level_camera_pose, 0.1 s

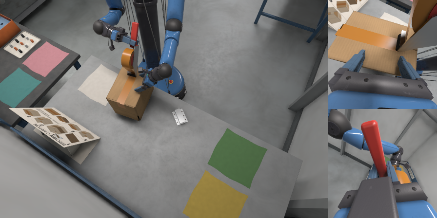R -202 857 815, 89 13 -43, -26 -65 -72, 26. L -191 1017 659, -69 70 16, 23 0 97, 94. Base. Camera 1239, -4 90 43, 100 5 0
R450714454589513457474435428026 L452754415431570516523500597094 B500500500

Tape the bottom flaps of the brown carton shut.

R449715453589513457474437427000 L451756412431571516522500597094 B491505500
